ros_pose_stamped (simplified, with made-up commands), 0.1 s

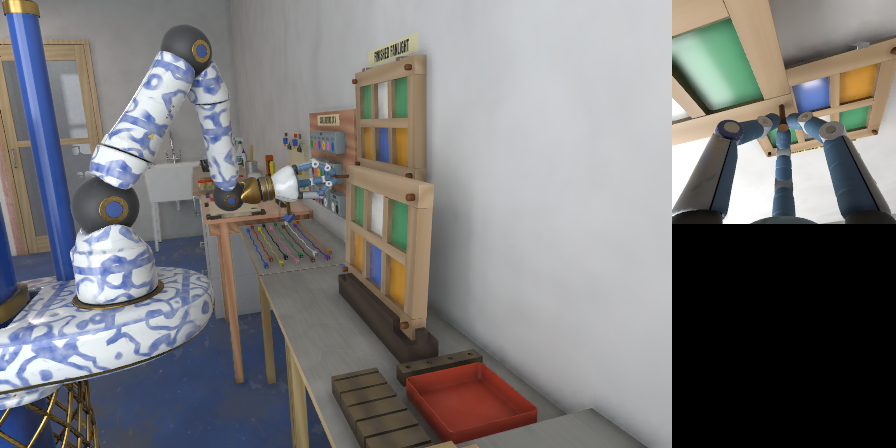R 540 183 1123, 100 3 10, -9 70 70, 8, tips 0 -14 146, 10 6 147, -10 5 146. Base. Camera 231 -914 1263, 27 94 -22, 96 -29 -4
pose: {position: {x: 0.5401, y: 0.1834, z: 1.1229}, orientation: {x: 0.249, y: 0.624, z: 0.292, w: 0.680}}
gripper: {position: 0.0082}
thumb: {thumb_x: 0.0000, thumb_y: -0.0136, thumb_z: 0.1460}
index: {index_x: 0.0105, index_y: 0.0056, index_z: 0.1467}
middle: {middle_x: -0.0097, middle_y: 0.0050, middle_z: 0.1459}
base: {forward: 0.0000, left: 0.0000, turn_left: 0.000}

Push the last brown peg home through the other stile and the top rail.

pose: {position: {x: 0.5562, y: 0.1836, z: 1.1260}, orientation: {x: 0.256, y: 0.643, z: 0.284, w: 0.664}}
gripper: {position: 0.0000}
thumb: {thumb_x: 0.0010, thumb_y: -0.0024, thumb_z: 0.1402}
index: {index_x: -0.0026, index_y: -0.0054, index_z: 0.1377}
middle: {middle_x: -0.0012, middle_y: -0.0002, middle_z: 0.1409}
base: {forward: 0.0001, left: 0.0000, turn_left: 0.000}
